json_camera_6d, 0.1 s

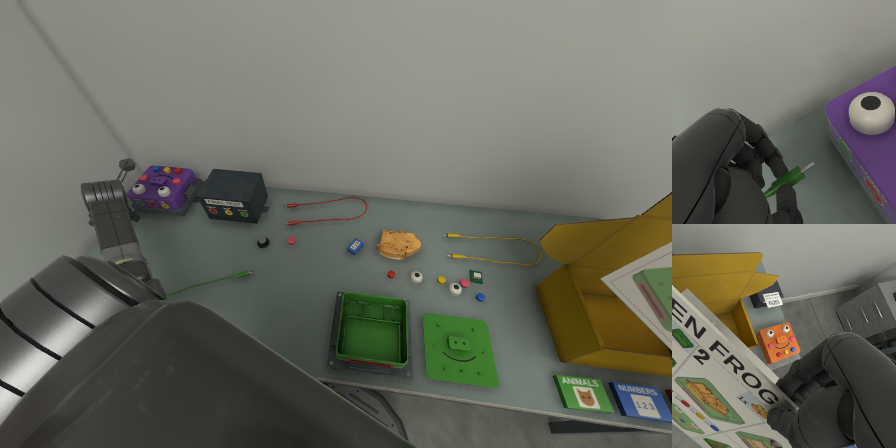R 515 52 76, -20 69 70, 85 -24 47, 0, tips 15 41 124, 21 53 125, 3 51 124, -12 50 122, -27 51 108. L -602 -12 802, 4 39 92, 98 14 -10, 1, tips 18 -34 106, 19 -56 108, 7 -45 63, -10 -43 56, -22 -41 51. Base. Head 30 52. Camera 664, 0 -62 -79
{"right": {"position": [0.515, 0.052, 0.076], "rotation": [-0.495, -0.685, 0.535, 0.847, -0.241, 0.474], "gripper": 0.000, "thumb": [0.015, 0.041, 0.124], "index": [0.021, 0.053, 0.125], "middle": [0.003, 0.051, 0.124], "ring": [-0.012, 0.050, 0.122], "little": [-0.027, 0.051, 0.108]}, "left": {"position": [-0.602, -0.012, 0.802], "rotation": [0.171, -0.908, 0.383, 0.984, 0.141, -0.104], "gripper": 0.001, "thumb": [0.018, -0.034, 0.106], "index": [0.019, -0.056, 0.108], "middle": [0.007, -0.045, 0.063], "ring": [-0.010, -0.043, 0.056], "little": [-0.022, -0.041, 0.051]}, "base": [0.000, 0.000, 0.000], "head": [0.524, 0.907]}

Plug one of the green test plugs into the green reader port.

{"right": {"position": [0.515, 0.051, 0.075], "rotation": [-0.495, -0.685, 0.535, 0.847, -0.241, 0.475], "gripper": 0.000, "thumb": [0.016, 0.069, 0.110], "index": [0.019, 0.033, 0.115], "middle": [0.004, 0.044, 0.120], "ring": [-0.012, 0.047, 0.120], "little": [-0.028, 0.051, 0.108]}, "left": {"position": [-0.601, -0.023, 0.817], "rotation": [0.218, -0.877, 0.429, 0.975, 0.177, -0.133], "gripper": 0.000, "thumb": [0.019, -0.040, 0.104], "index": [0.020, -0.049, 0.105], "middle": [0.007, -0.045, 0.063], "ring": [-0.010, -0.043, 0.056], "little": [-0.021, -0.041, 0.052]}, "base": [0.000, 0.000, 0.000], "head": [0.525, 0.907]}
